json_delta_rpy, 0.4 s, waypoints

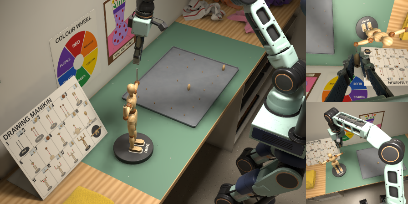R 561 239 403, 11 9 -99, -34 94 5, 16. Base. Camera -173 1364 1339, 38 -65 -65, -86 -51 0

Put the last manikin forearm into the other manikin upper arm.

{"arm": {"position": {"x": 0.4, "y": 1.4, "z": -8.0}, "rotation": {"roll": 0.4, "pitch": -0.1, "yaw": 0.2}, "grip": 0.00}}
